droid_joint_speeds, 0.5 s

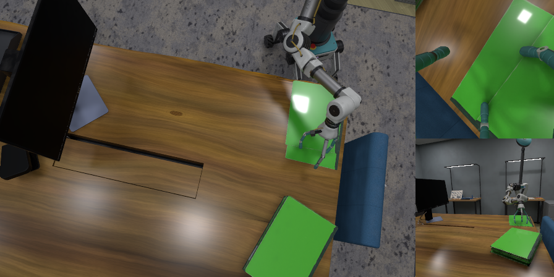R joints 57 34 -37 74 31 -83 -137, 809 -427 31, 43 -20 -88, -80 36 -48, 126, tips 0 -69 200, 60 34 199, -60 35 199. Torso joints 259. Base. Camera 956 -979 1418, -24 7 -97, 24 97 1

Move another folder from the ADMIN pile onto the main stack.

[-0.25, 0.13, 0.08, 0.53, -0.01, -0.21, 0.21, 0.27, 0.000, 0.000, 0.000, 0.000, 0.000, 0.000, 0.000, 0.000, 0.000, 0.000, 0.000, 0.000, 0.000]
